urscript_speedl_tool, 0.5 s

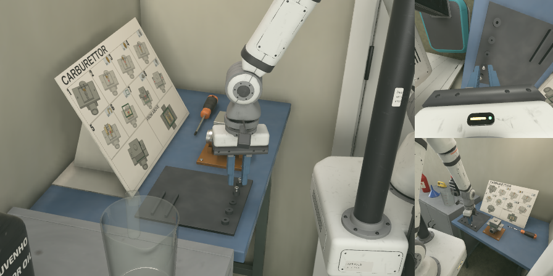R 78 653 975, -1 100 1, -100 -1 -9, 18. Base. Camera 699, 1 49 87, 100 -2 0

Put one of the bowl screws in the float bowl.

speedl(in_tool([-0.003, -0.001, 0.034, 0.01, 0.02, 0.00]), a=5)
rq_move(213)
set_base([0.000, 0.000, 0.000])
